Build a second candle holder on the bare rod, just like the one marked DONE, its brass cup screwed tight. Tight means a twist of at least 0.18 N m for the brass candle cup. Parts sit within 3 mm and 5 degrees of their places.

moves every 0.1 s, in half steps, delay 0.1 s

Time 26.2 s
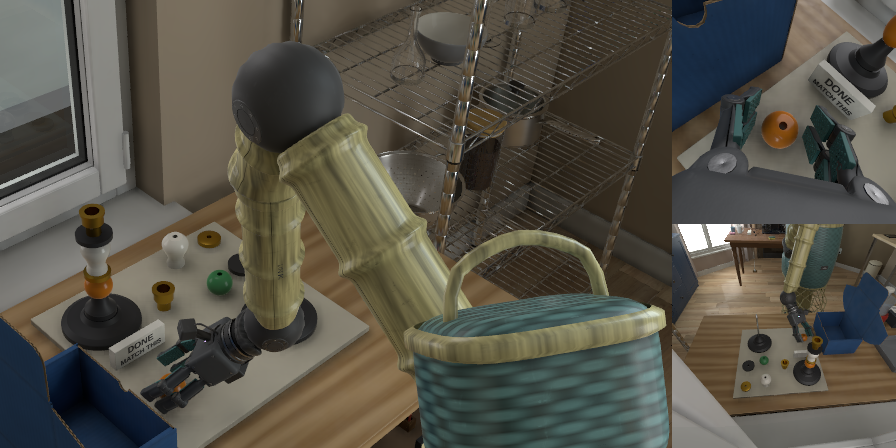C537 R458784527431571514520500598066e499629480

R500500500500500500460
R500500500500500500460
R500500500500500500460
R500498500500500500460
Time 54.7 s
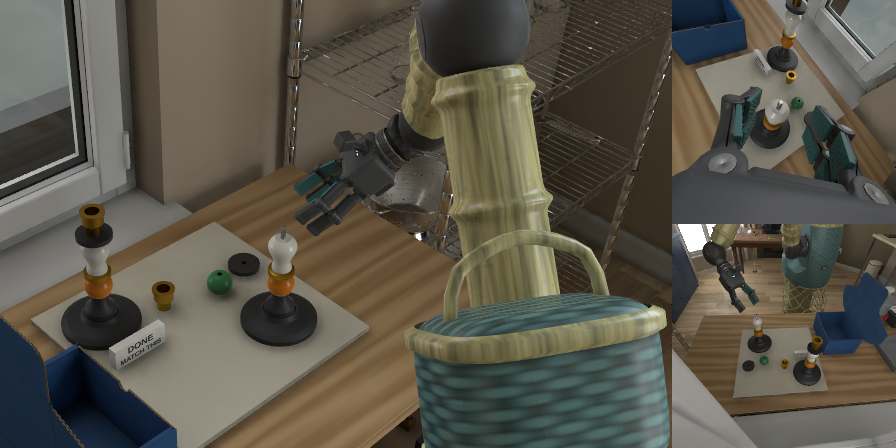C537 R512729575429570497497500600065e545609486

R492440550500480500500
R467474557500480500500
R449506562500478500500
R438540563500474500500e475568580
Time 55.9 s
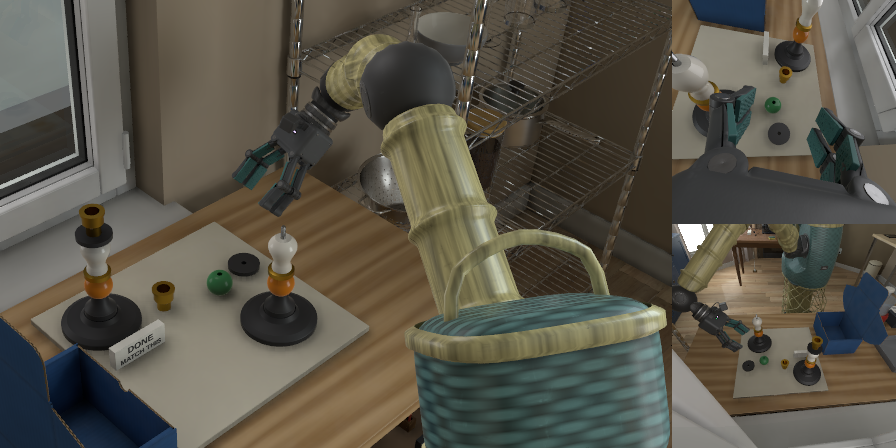C537 R489751606442571460444501583078e534651524

R485590508501490502500e485574531
R493564502
R496538501
R498516499
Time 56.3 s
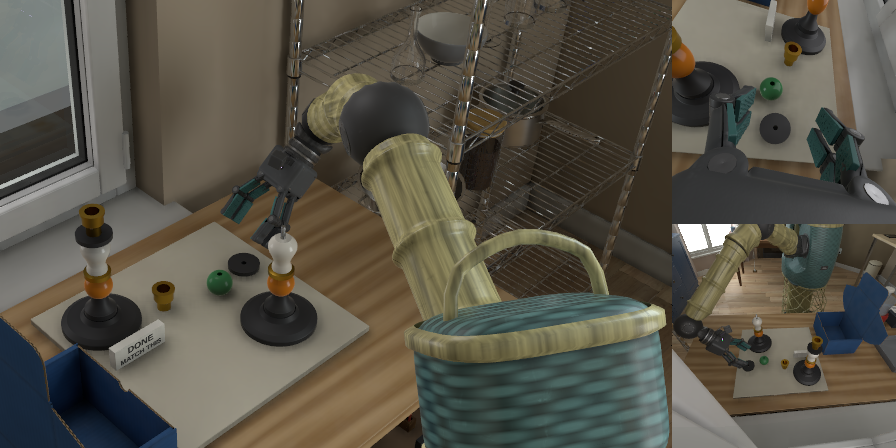C537 R486771608445570455437500578078e530668531

hold
hold
hold
hold
R496518493501500498500
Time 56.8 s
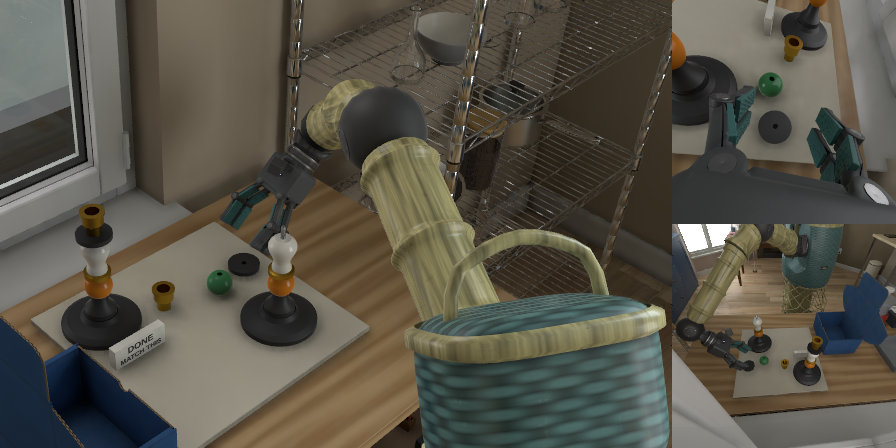C537 R485773608444570456437500578078e530669532

R491538489
R489550488
R490548491
R492534491
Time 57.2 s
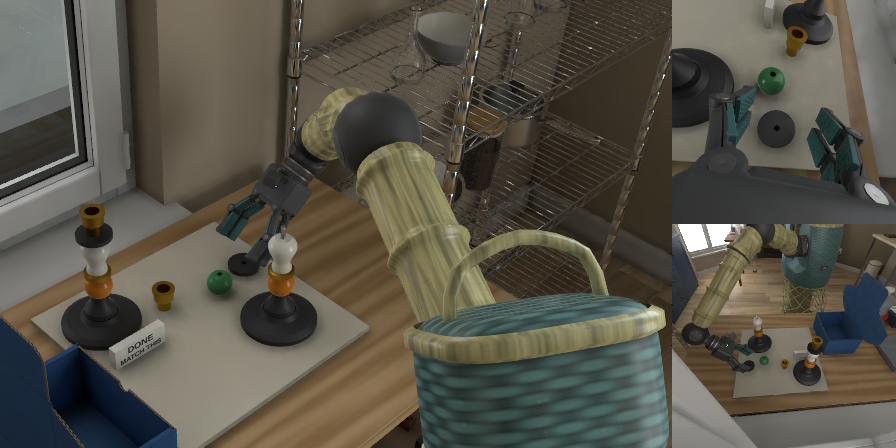C537 R484780607445571456437500578078e529673532

R493518494
R497506495
hold
hold
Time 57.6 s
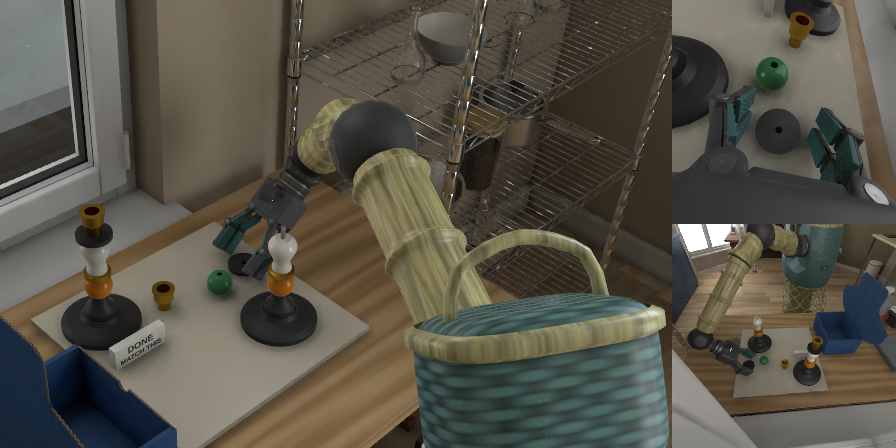C537 R482785606445571456437500578078e528676533

R500498500500500500460
R501498498500500500460
R501500498500500500460
R501498498500500500460
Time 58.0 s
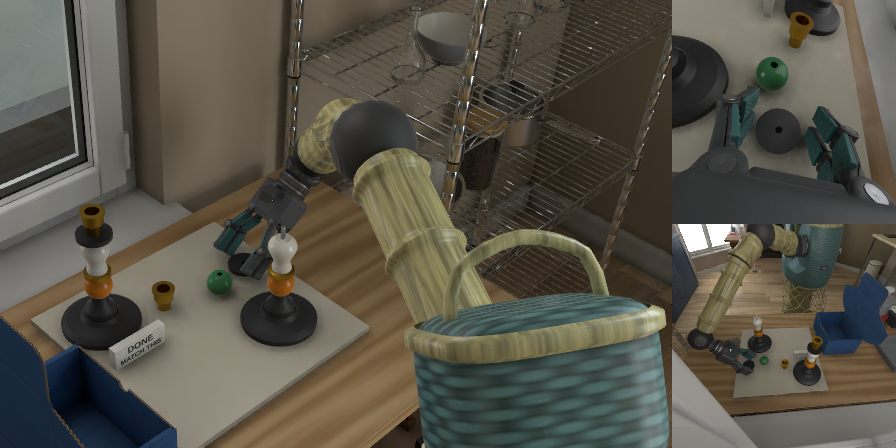C537 R482785606445571456437500578060e528675533

R500498500500500500490
R500498500500500500490
R501498498500500500490
hold
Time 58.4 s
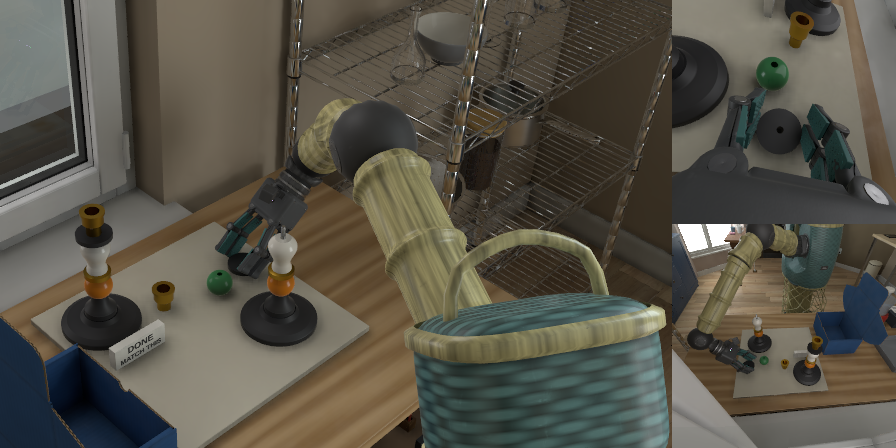C537 R483785606445571455437500578057e528676533

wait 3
R505468497
R514436496500502500500e505452483
R528404489501512498500e515414469
R541390481501524498500e531388457
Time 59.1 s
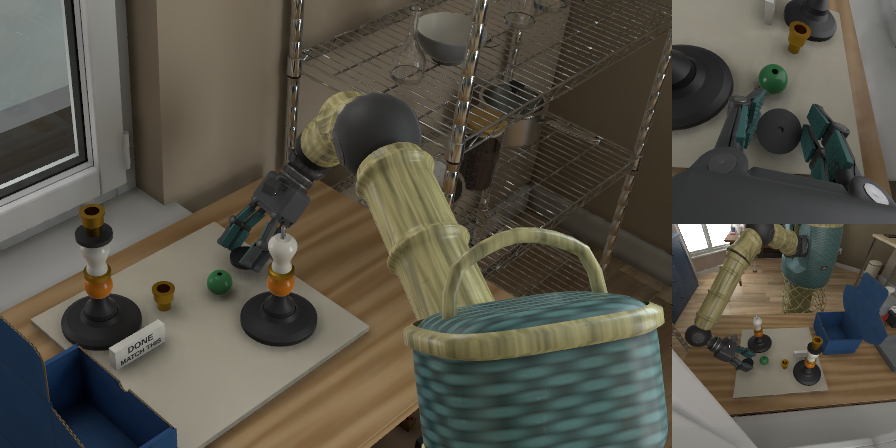C537 R484779606444570456438500579057e529671531

R549384475500534500500e539376445
R553392469500542500500e539378436
R553398461500546500500e537376423
R556404452500548500500e532378409
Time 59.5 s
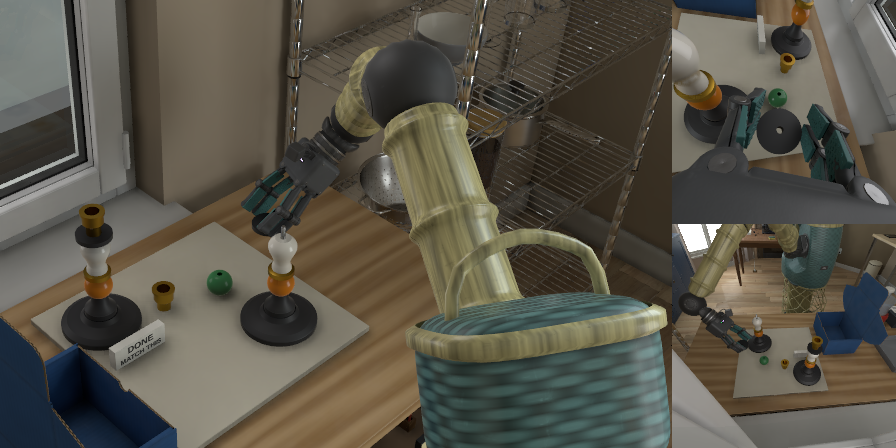C537 R494756601435571472460500591057e536644520

R557412440498546499500e527386400
R553420424499542498500e521396393
R542438414499530498500e513412398
R529458413500518500500e509434413
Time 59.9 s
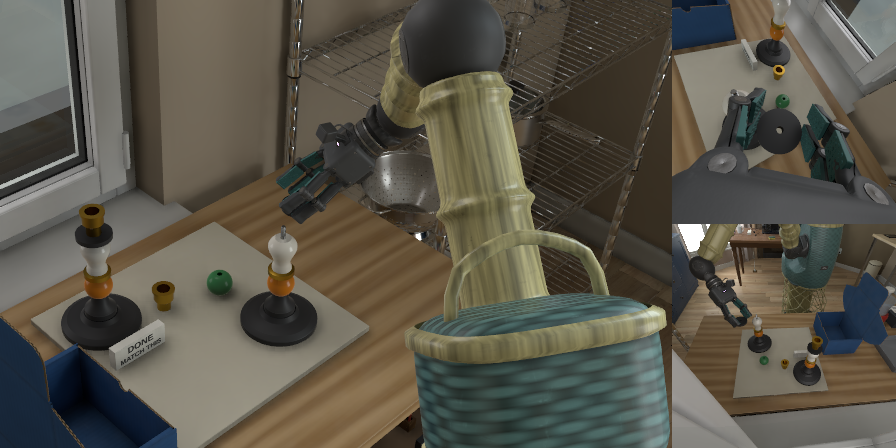C537 R506737588429571496494500600057e543619498

R516482432500508500500e505460441
R506496456
R500500479
R498500491
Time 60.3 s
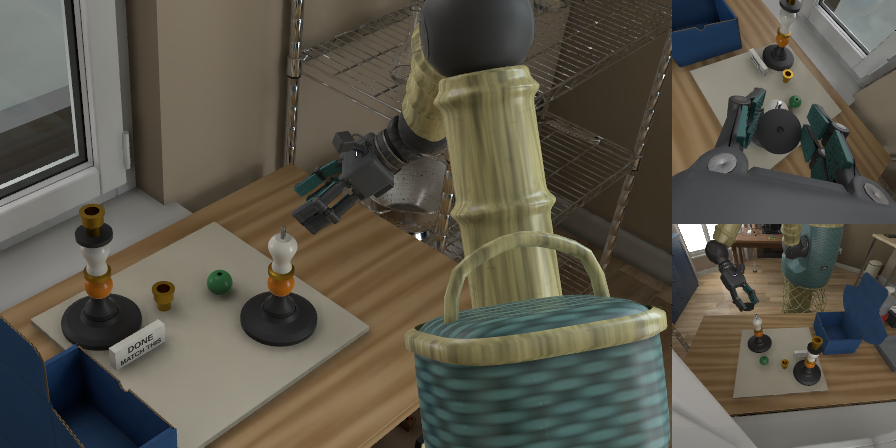C537 R511732573429571503503499600057e545608484

hold
hold
hold
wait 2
R482500499
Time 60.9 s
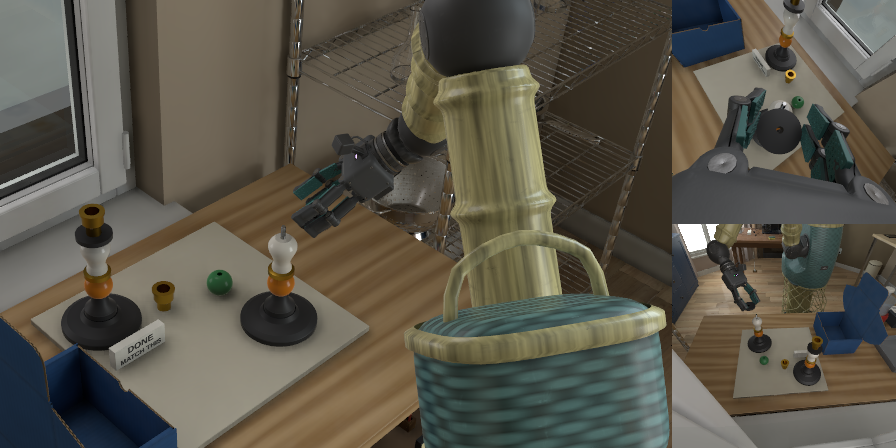C537 R511732572429571502502500600057e545608484

R465500500
R454502501
R454500501
R463500500
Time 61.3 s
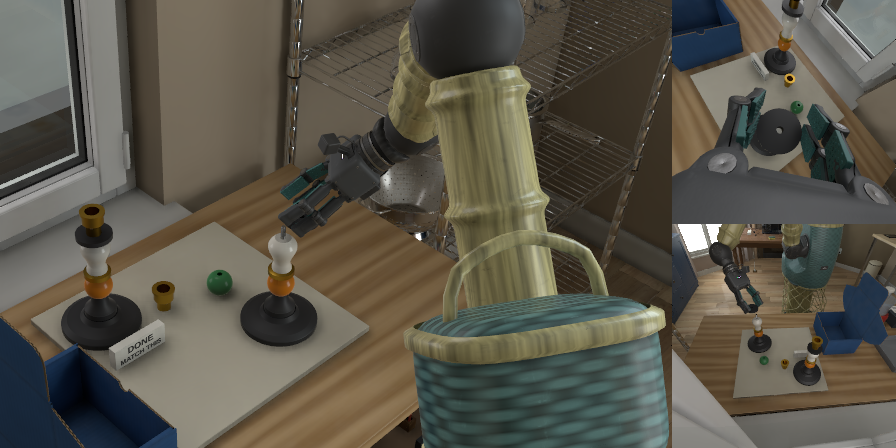C537 R504732573429571502502500600057e542609484

R475500499
R488502499500500500500e485504500
R498506499
R501510498
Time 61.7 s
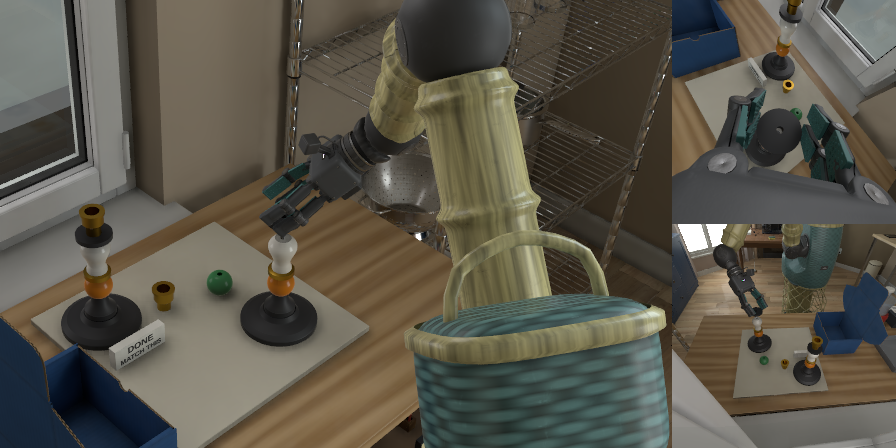C537 R499733573429571502502500600057e539610483

R501512498
R501512498
R501512498
R500508500
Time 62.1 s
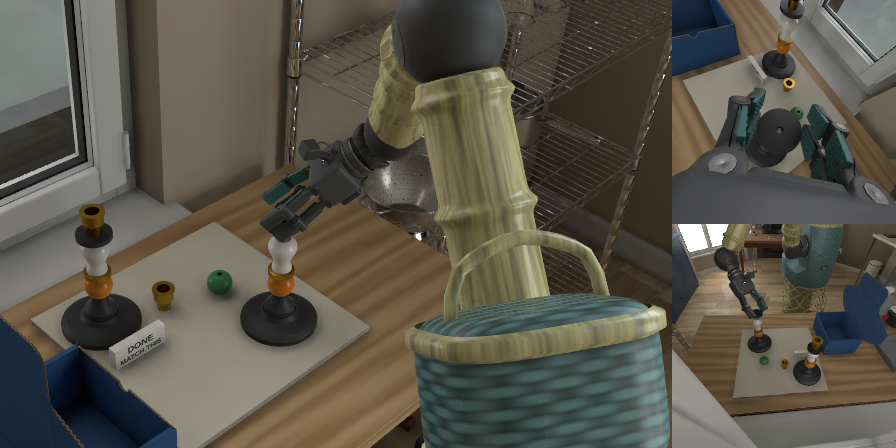C537 R499736573429571502502500600057e539611485

R500502500
hold
hold
R501510498
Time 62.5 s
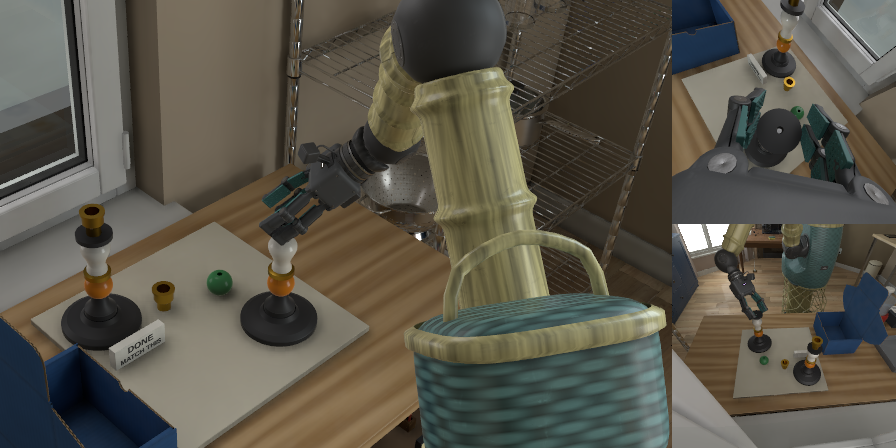C537 R499737573429571502502500600057e539611486

R501522498
R500518500
hold
hold
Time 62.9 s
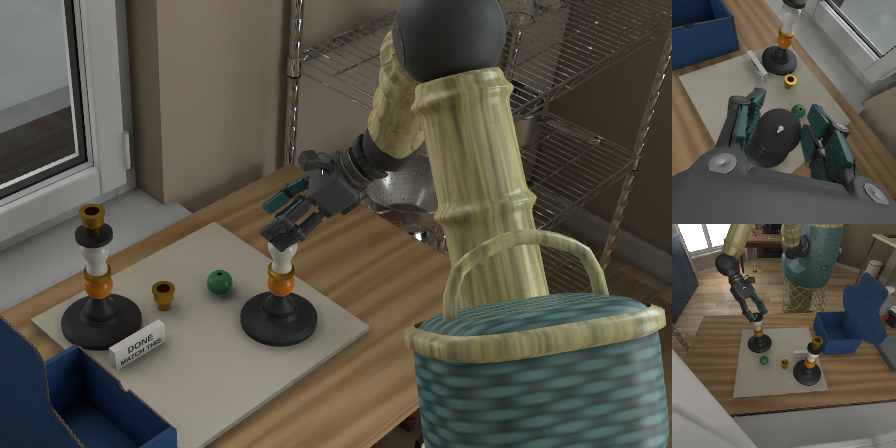C537 R499740573429571501502500600057e539613488

R499498498
hold
hold
R499498498500500500519
hold
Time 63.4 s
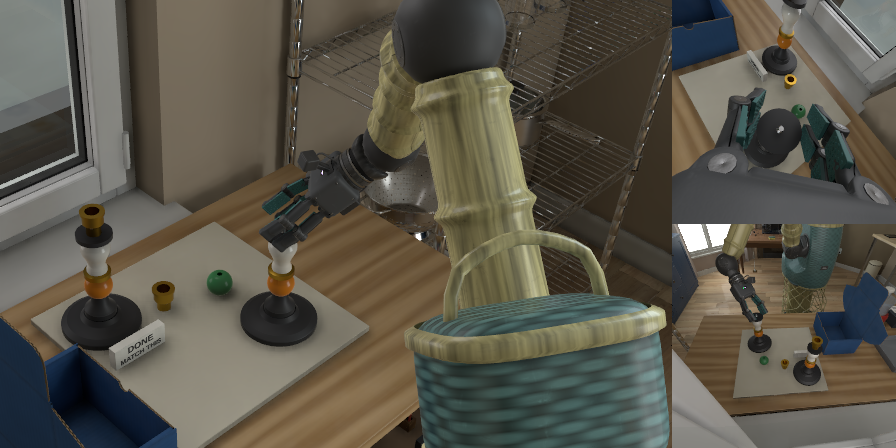C537 R499740573429571502502500600057e539613488

hold
hold
hold
hold
R492480500
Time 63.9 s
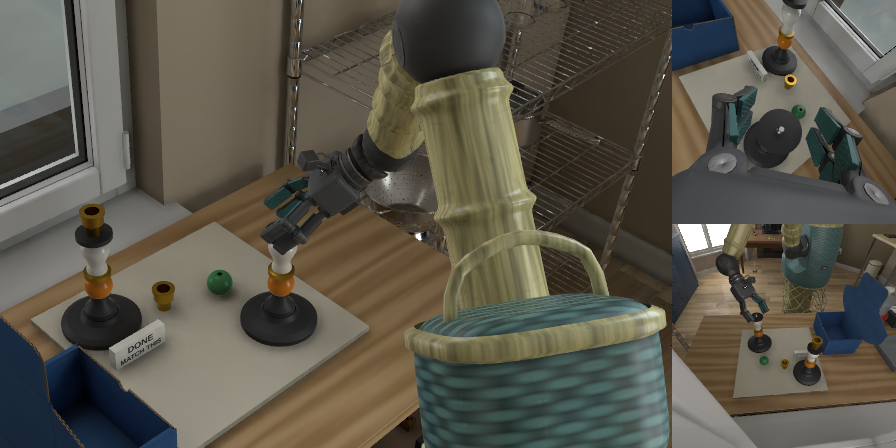C537 R499740573429571502502500600076e539612488

R479466502
R451478504e467502484
R427504506501498498483e452518501
R414530510499488496500e446532520
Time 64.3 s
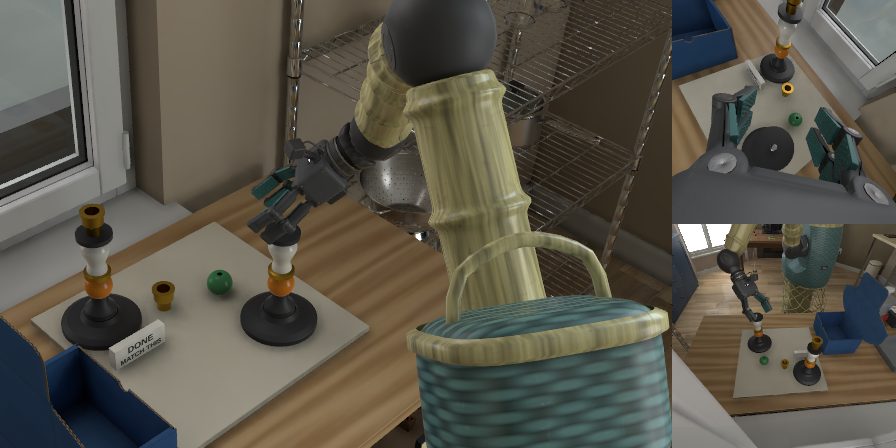C537 R491736573430571501502500600076e536612485

R418542510500474494500e446546536
R438538505503450490500e447558545
R458528500504428487500e451562546
R469522499506420485500e452564542
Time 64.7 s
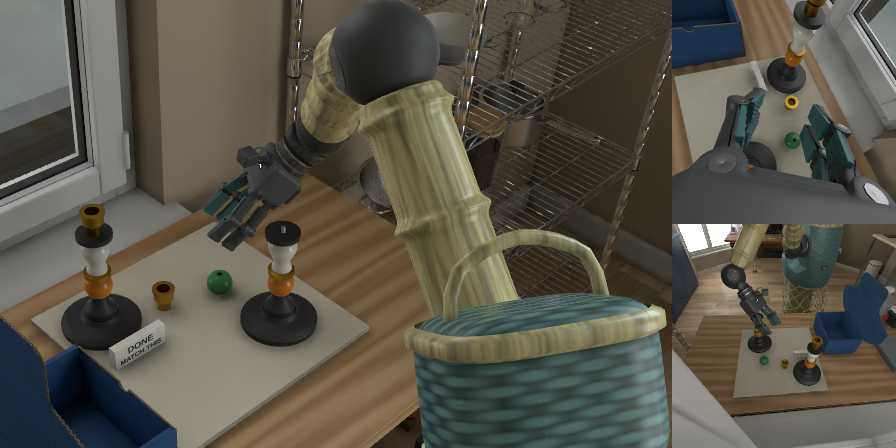C537 R476744575437576483474500596059e524621491

R475520499509418484500e450562536
R477518500513418485500e451558525
R479518500514418487500e451552517
R480518498515418492500e450548508
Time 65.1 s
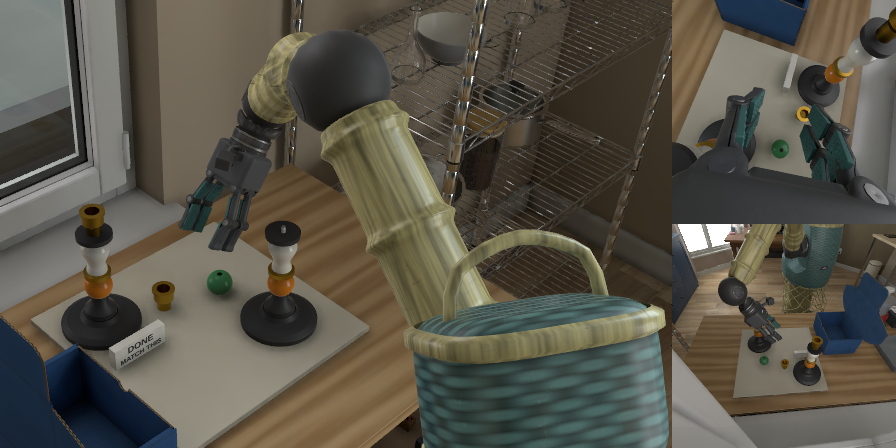C537 R470748575466584458422500563059e513635499

R481516501516418494500
R481516501518418495500
R481516501520420497500
R481518501518420501500
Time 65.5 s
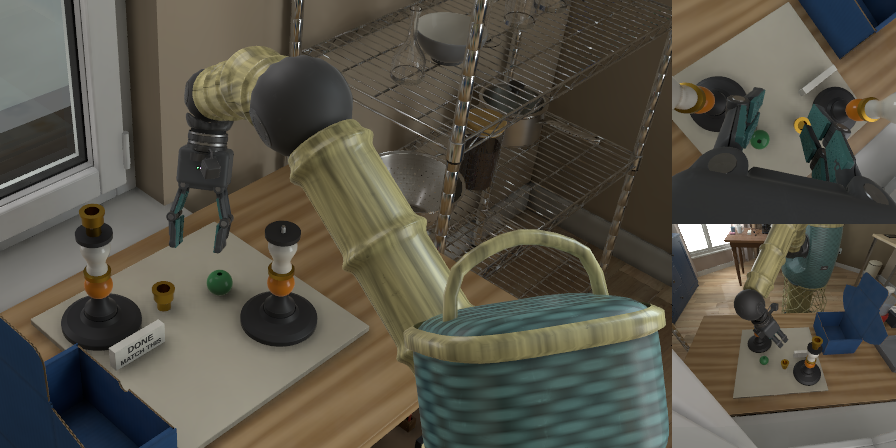C537 R466752576498590457400500505059e503643500

R480516503520418504500e470502475
R482516503519418507500e475494472
R481516501516418509500
R482518503516420511500
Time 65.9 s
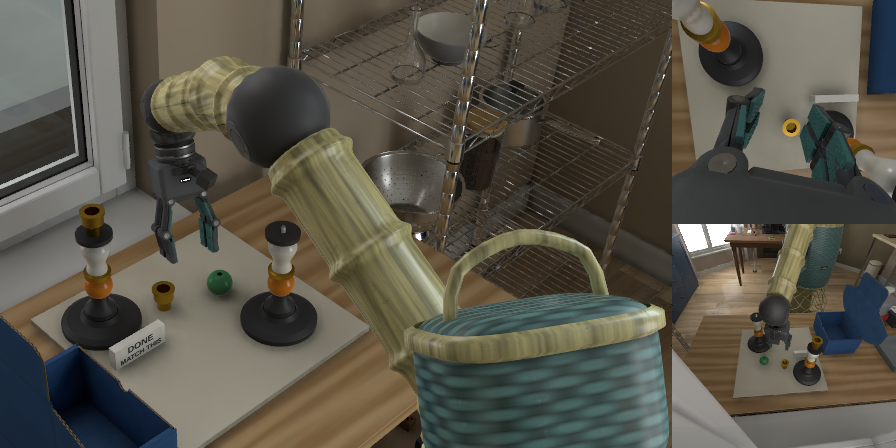C537 R462756577516595475416499446059e497644495

R480520505515420515500
R478518504511418518500
R479520502508418517500
R477522502505418518500
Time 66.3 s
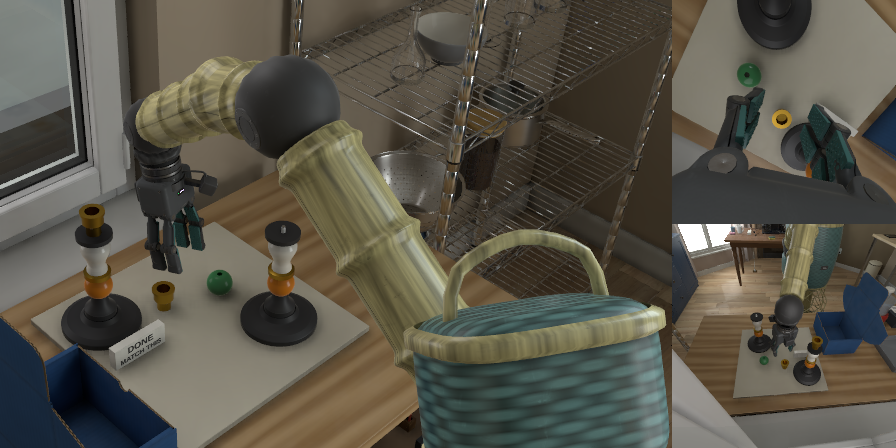C537 R458761578515599494463499407059e499640493

R474526503503420520500
R479530502501426519500
R480532503499436516500
R485532500497462510500
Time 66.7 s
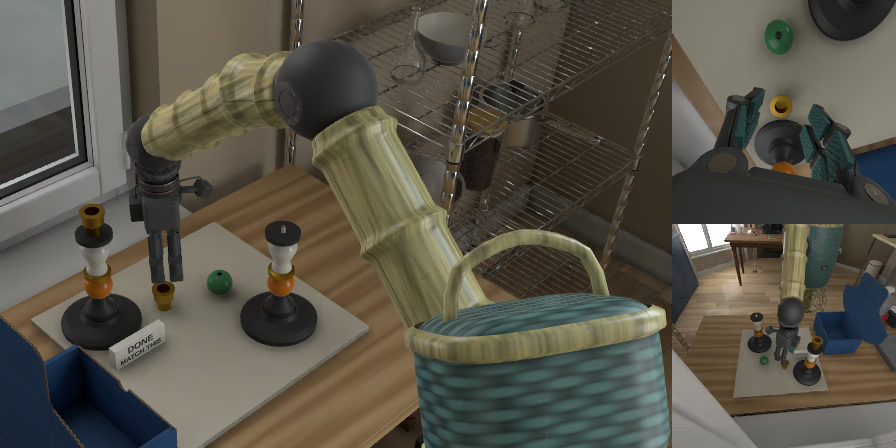C537 R453767579503600500521500402059e510638500

R490528499499486504500e498518514
R494516498
R499504498
hold
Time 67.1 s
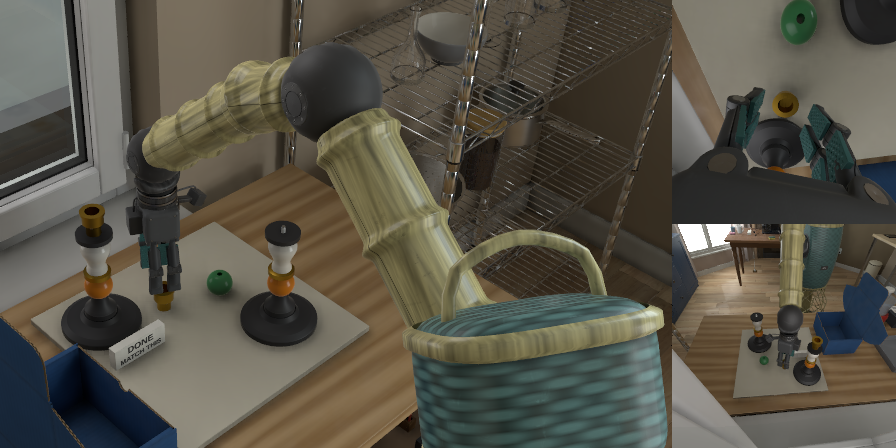C537 R450772579500600500532500405059e512642505

hold
hold
hold
hold
R502518501
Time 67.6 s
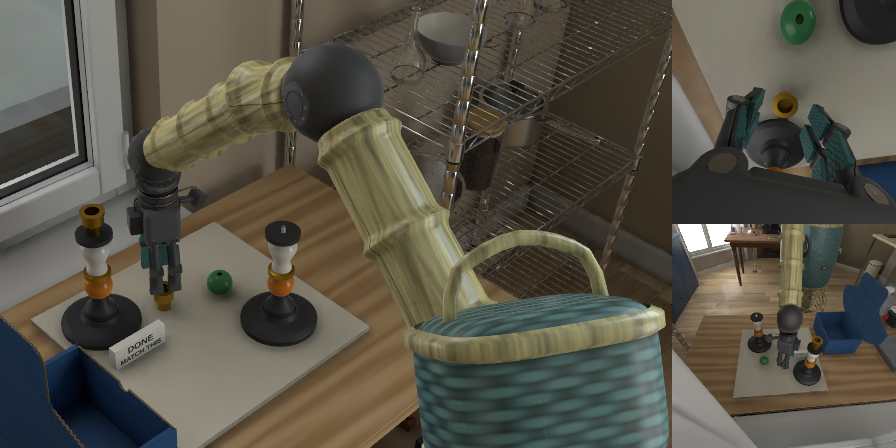C537 R451772579500600500532500405059e512641505

R503538503
R503550503500502500500
R502548501
R501534498
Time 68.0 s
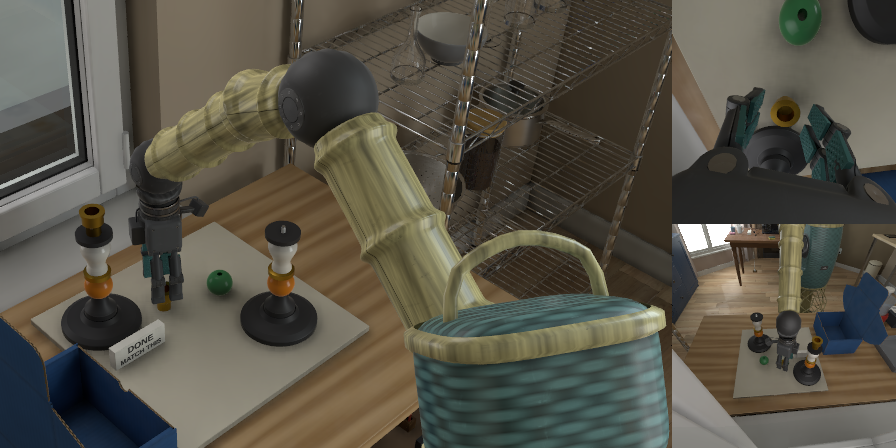C537 R451779579500600500532500405059e510645507

R501520498
R500508500
hold
hold
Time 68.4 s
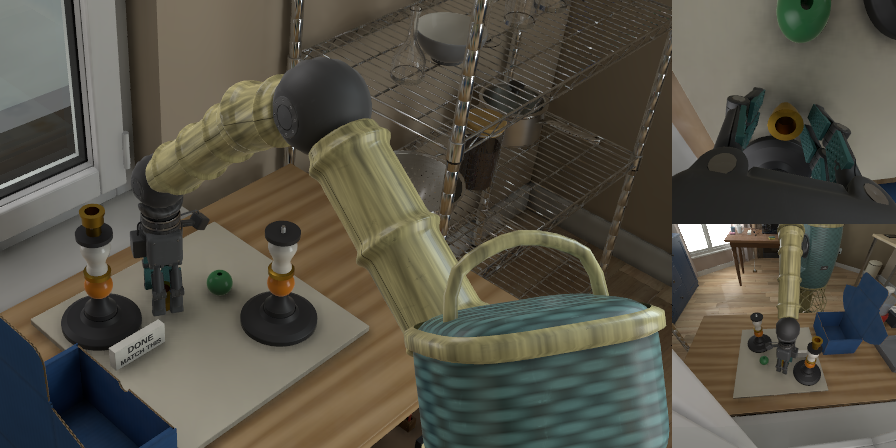C537 R451785579500600500531500405059e509648508

R499498498500500500460
R499498498500500500460
R501498498500500500460
R500498500500500500460
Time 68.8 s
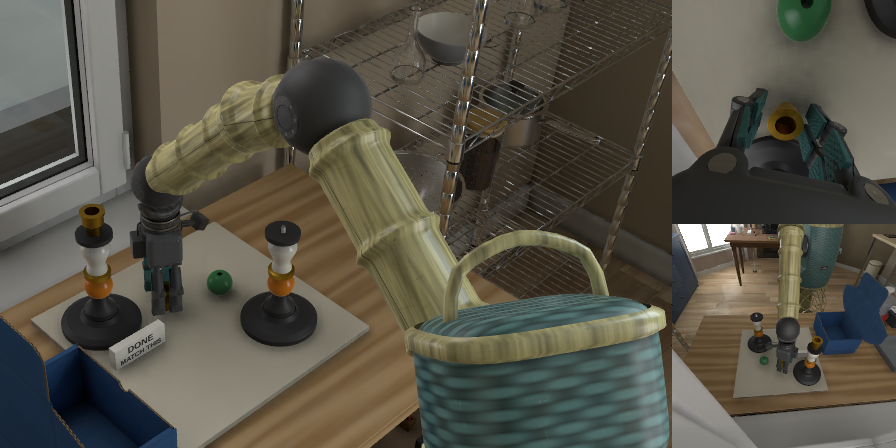C537 R451785579500600500531500405043e509648508

R500498500500500500490
R501498498500500500490
R501498498500500500490
hold
hold
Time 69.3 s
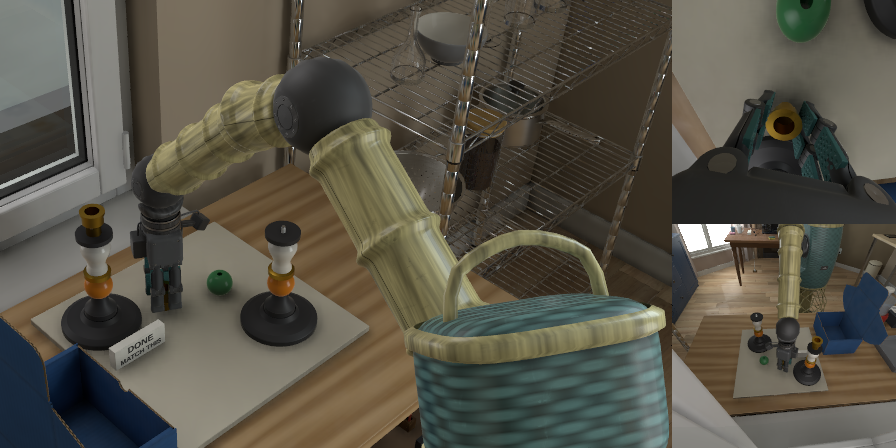C537 R451785579500600500531500405035e509648509

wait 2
R504470495
R512438489500496500500
R526406476502476501500
R539394467501454498500
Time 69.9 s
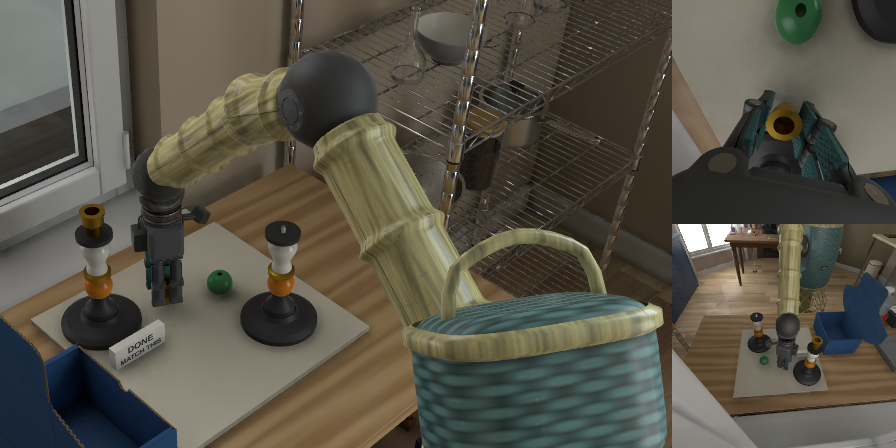C537 R452779578500600500532500405035e512644507

R549396466499436498500
R553404469498422499500
R556414471498416499500e611446497
R560422474500414500500e611458499
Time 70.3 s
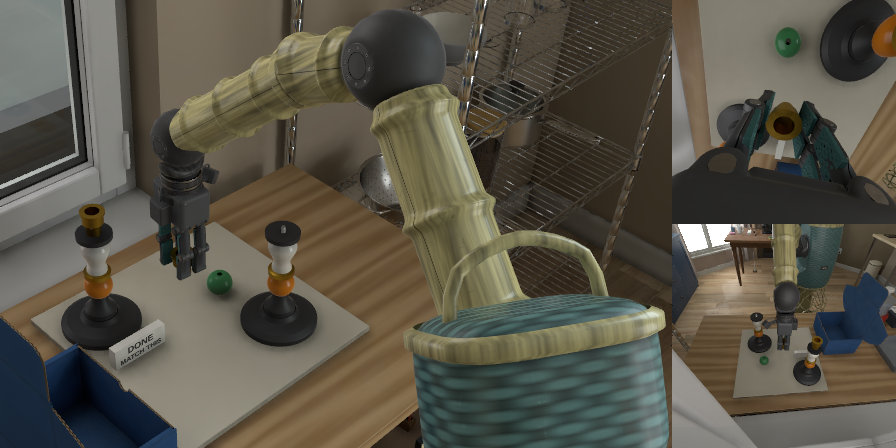C537 R462757571500600500570500429035e531628503

R565428477501414498500
R571430483499414498500
R586434490499416498500
R597440495498422499500
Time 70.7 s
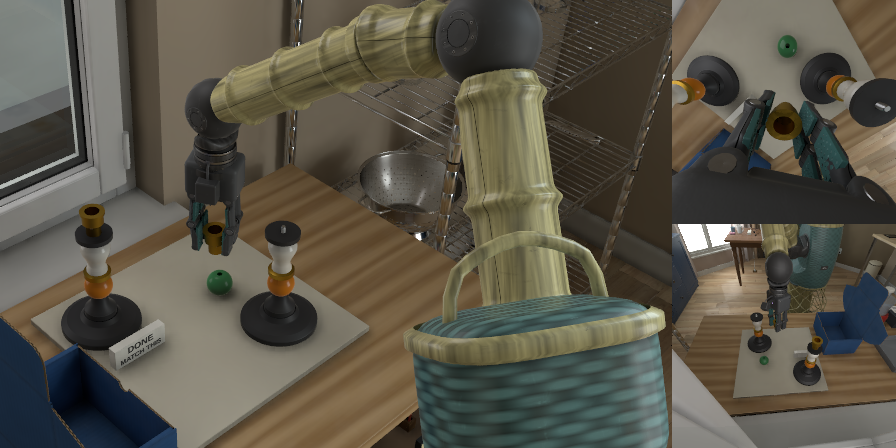C537 R476741567500600500599500485035e557620503

R597454503498442499500
R590470512499464498500
R566488515501482498500
R542498512501494498500
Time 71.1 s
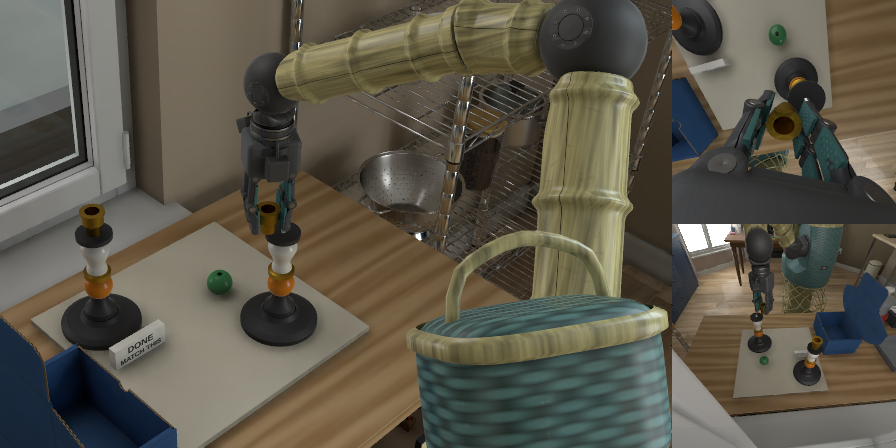C537 R496731567500600500596500529035e584620504

R519500506
R506498502
hold
hold
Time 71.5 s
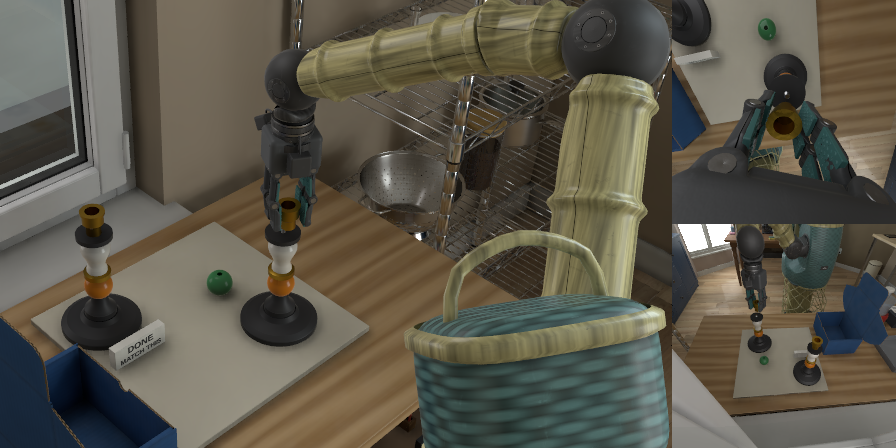C537 R502731569500600500595500532035e589621504

hold
hold
hold
R496500507498500501500
R493502517495500503500
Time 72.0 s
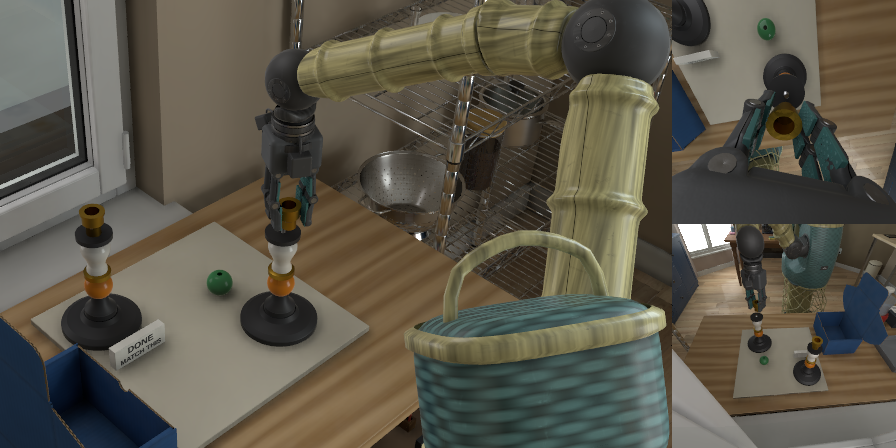C537 R502731569500600500595500532035e589621504

R493504519497500503500
R494502515499500504500
R495502503499500502500
R499506498
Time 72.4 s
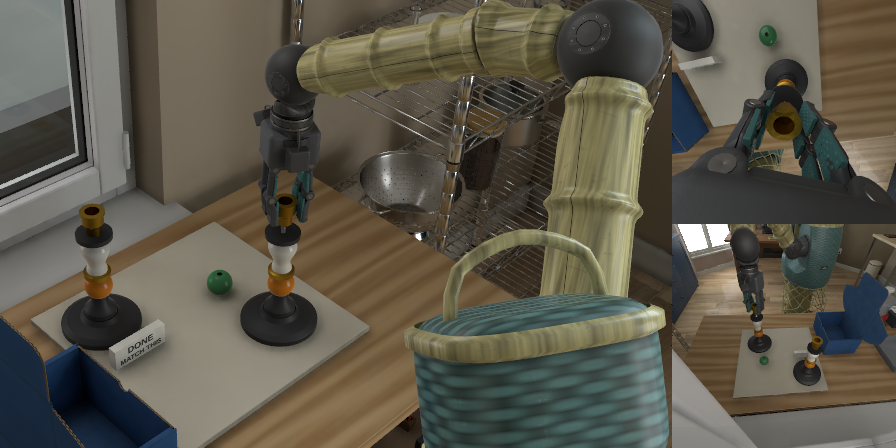C537 R501732573498600497595503532035e589624508

R501510498
R500512500
R500510500
R499508498
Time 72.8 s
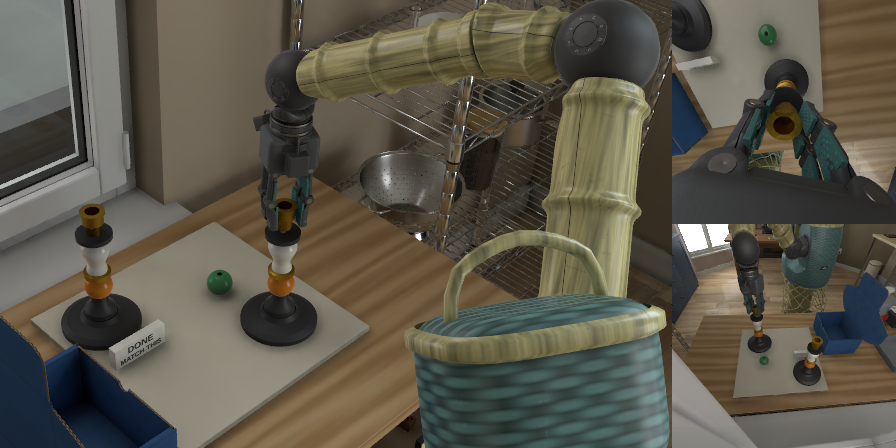C537 R501735573498600497595503532035e588625508

R499506498
hold
hold
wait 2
R500500500500534500500
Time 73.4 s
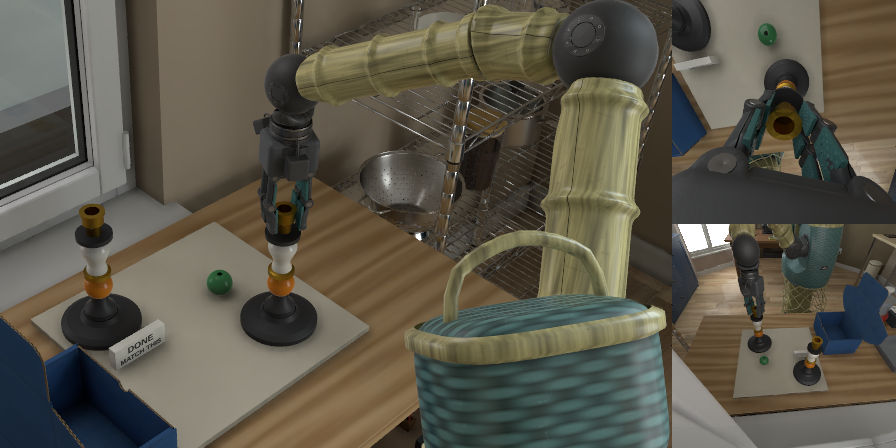C537 R501736573498600497595503532035e588625509

R498500499500568500500
R498500499500592500500
R498502499500606500500
R498502499501612498500
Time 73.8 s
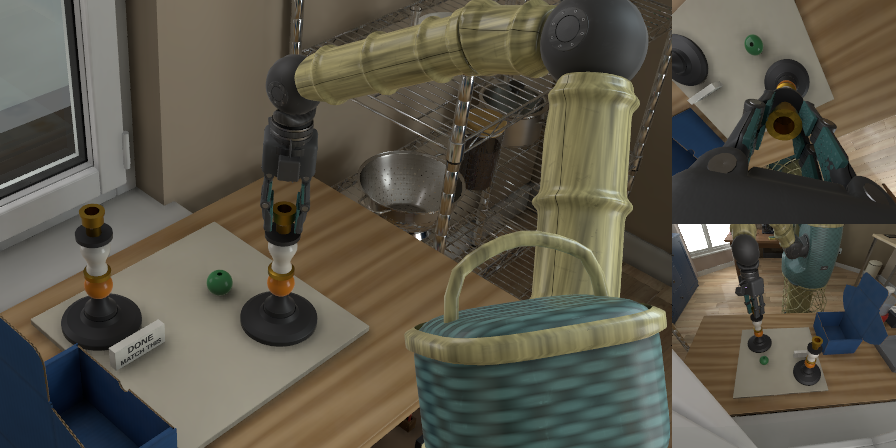C537 R501736573497600498599503489035e581620504

R498502499501612498500
R498502499501612498500e402464444
R498502499501612498500
R498502499501612498500
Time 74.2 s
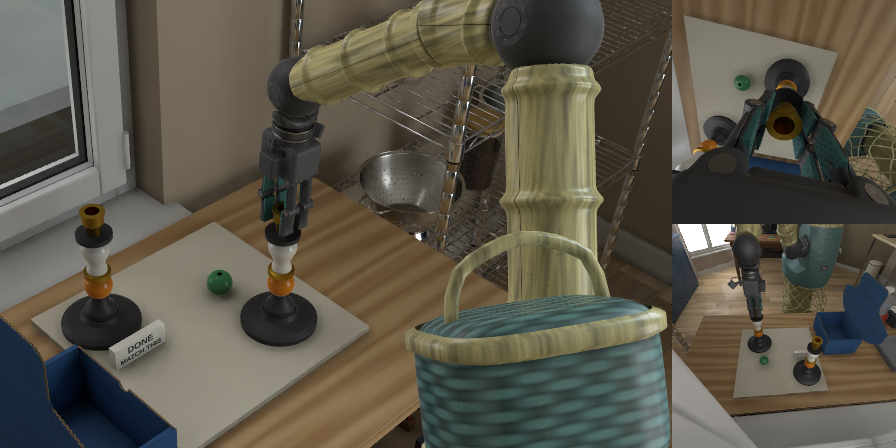C537 R501736573496600501557503418034e563611493

R498502499500612500500e392488448
R498502499500612500500
R498502499499610498500
R498502499499610498500
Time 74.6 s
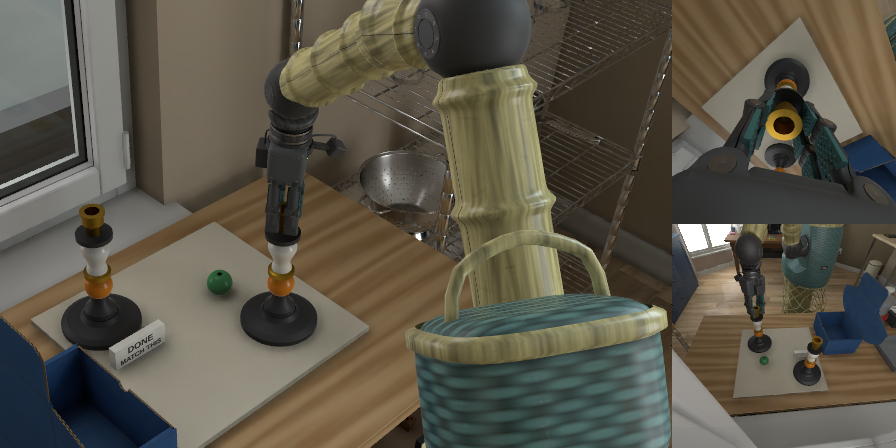C537 R501736573498600503476503403034e541608481

R498502499501612498500
R498502499501612498500e391530458
R498502499501612498500
R498504499501612498500
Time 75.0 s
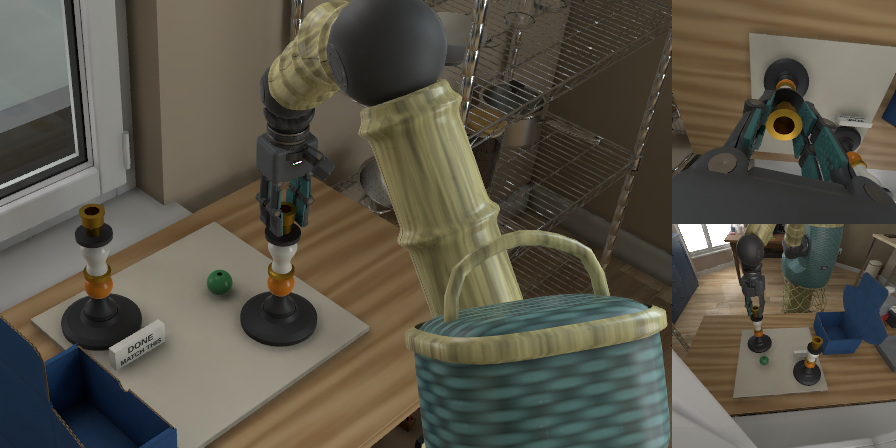C537 R501736573501600503412502453034e519612473

R499504498501612498500e402546472
R499504498500612500500
R498504499498612499500e414556479
R498504499499612498500
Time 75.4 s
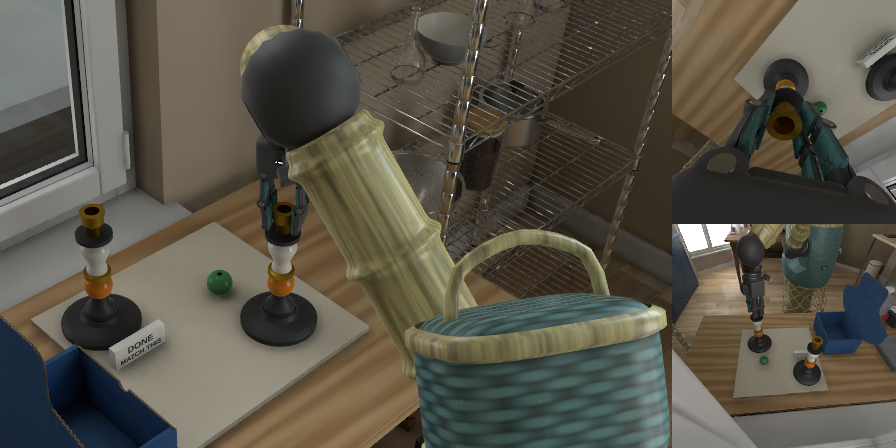C537 R501736573503600501407502535034e500620466

R498504499499612498500
R498504499501612498500
R498504499498610499500e442558493
R498504499498612499500
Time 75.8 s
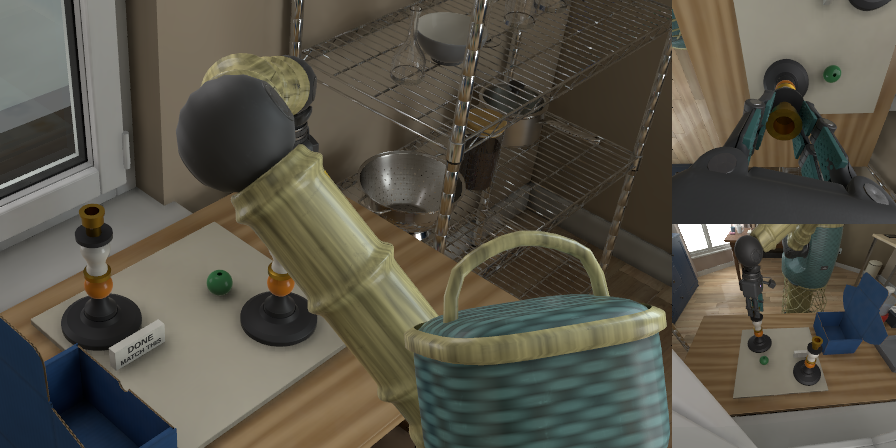C537 R501736573503600499465502594034e485632463

R498504499498612499500
R498504499498612499500e457554498
R498504499498612499500
R498504499498612499500
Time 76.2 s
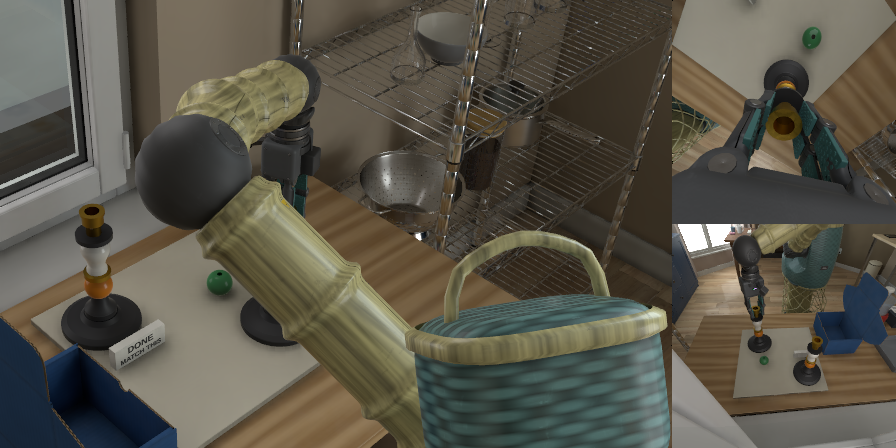C537 R501736573500600497547503588034e475643462

R498504499498612499500e465550498
R498504499498610499500
R498504499498604499500e471546498
R498504499500570500500
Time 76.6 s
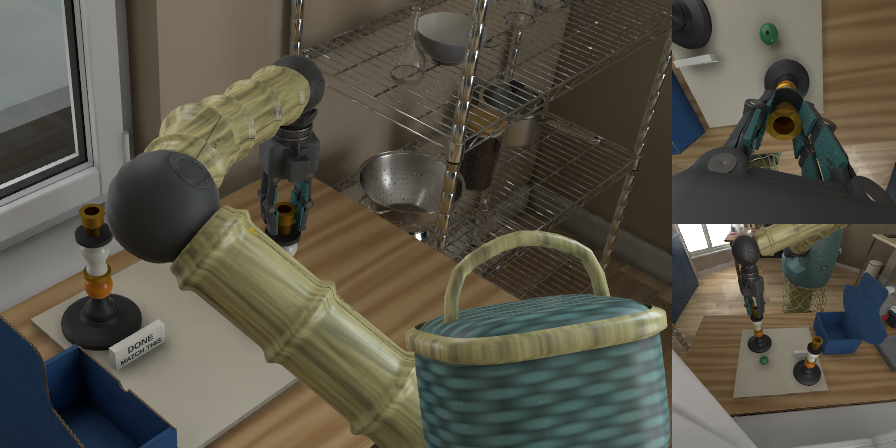C537 R501736573498600498597503524034e468653461

R498504499500534500500
R498504499500516500500
R498504499498512499500
R498504499498512499500
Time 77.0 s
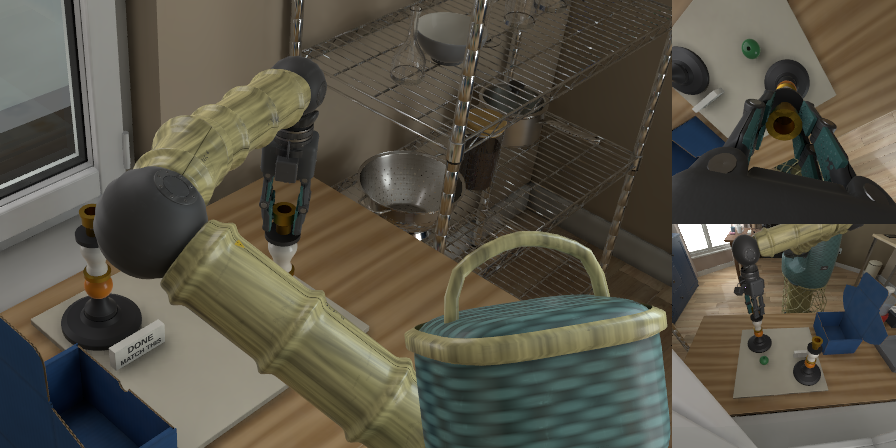C537 R501736573497600499599503488034e465657461

R498504499500512500500
R498504499500510500500
R498504499498510499500e491516502
R498506499498512499500e485528502
